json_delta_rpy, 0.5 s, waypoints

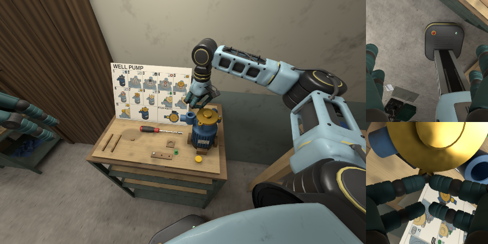R 489 -270 1006, 0 0 -100, -18 98 0, 3, tips 19 -9 109, 19 10 109, -19 9 109, -19 -10 109. L 362 196 1205, 0 0 -100, 0 -100 0, 112, tips 19 66 131, 19 -66 131, -19 -66 131, -19 66 131. Base. Head -24 49. Camera 125 -32 1393, 60 -27 -75, -41 -91 0

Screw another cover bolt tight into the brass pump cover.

{"right": {"position": {"x": 0.3, "y": -6.6, "z": -0.3}, "rotation": {"roll": 0.0, "pitch": 0.1, "yaw": -20.6}, "grip": 0.00, "thumb": {"thumb_x": 0.0, "thumb_y": 3.3, "thumb_z": -2.0}, "index": {"index_x": 0.0, "index_y": -5.0, "index_z": -3.1}, "middle": {"middle_x": 0.0, "middle_y": -4.6, "middle_z": -2.8}, "ring": {"ring_x": 0.0, "ring_y": 5.7, "ring_z": -2.9}}, "left": {"position": {"x": 0.0, "y": -0.3, "z": 0.1}}, "base": {"forward": 0.1, "left": 0.0, "turn_left": 0.0}}
